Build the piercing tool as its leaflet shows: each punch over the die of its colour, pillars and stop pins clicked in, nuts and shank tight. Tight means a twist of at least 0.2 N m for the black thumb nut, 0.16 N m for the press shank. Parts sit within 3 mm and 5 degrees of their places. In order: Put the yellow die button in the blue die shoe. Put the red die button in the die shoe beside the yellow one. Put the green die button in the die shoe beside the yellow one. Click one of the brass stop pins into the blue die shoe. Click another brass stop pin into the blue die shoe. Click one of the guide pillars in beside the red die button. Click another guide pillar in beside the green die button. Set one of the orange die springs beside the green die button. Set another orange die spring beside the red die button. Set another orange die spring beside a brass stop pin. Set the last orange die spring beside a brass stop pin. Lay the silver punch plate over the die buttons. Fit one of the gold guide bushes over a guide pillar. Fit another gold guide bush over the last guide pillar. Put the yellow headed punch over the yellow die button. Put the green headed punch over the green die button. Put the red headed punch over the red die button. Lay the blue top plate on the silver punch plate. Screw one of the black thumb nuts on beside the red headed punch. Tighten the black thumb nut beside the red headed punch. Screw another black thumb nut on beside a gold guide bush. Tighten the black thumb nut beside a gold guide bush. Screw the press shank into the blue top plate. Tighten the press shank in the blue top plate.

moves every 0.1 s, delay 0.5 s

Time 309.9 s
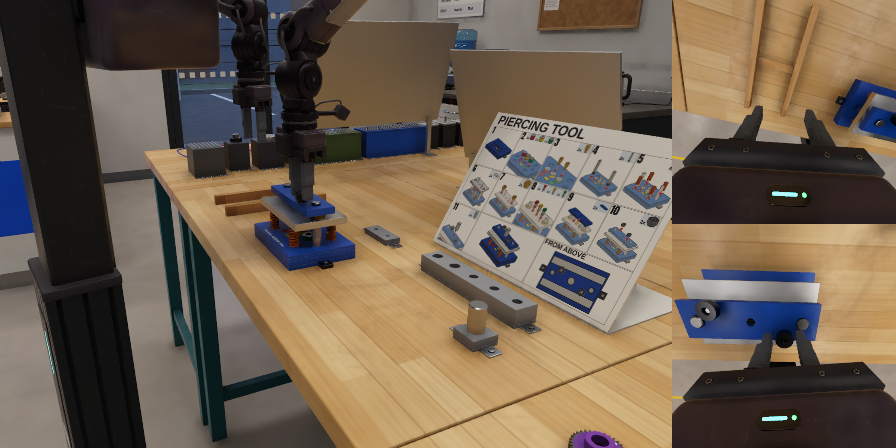C519 R482578493500600500570500429034e530463458 L449563572500600500559500419060e385463593

R500499498500446500500e499500501
R499499499500445500500e500500500
R499500498500445500500e502503497
R500500498500445500500
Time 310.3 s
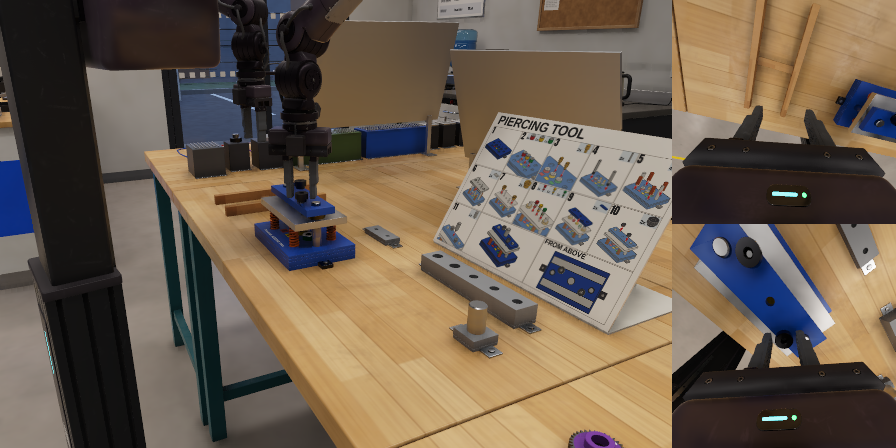C519 R483577493500600500600500504034e529461458 L449563572500600500559500419060e385463593

R500500499500446500500e499499502
R500499499500446500500e500500500
R500500498500446500500
R500500498500449500476
